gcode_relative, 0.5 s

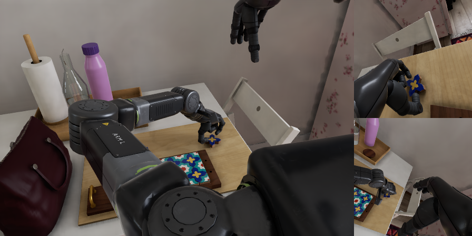R 437 22 409, 0 0 -100, 100 0 0, 96, tips 15 -12 123, 21 106 124, 4 106 125, -13 107 122, -28 104 102. L 579 54 36, -1 0 -100, -53 85 1, 24, tips 17 -20 106, 16 -74 108, 6 -44 74, -10 -40 66, -21 -39 59. Base. Camera -105 247 621, 82 -9 -57, -15 -99 -6

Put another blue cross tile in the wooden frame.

T1 G91 G1 X-0.1 Y-0.3 Z0.1
T2 G91 G1 X8.2 Y-4.9 Z-5.5 A0.0 B0.0 C-1.7 S23.9
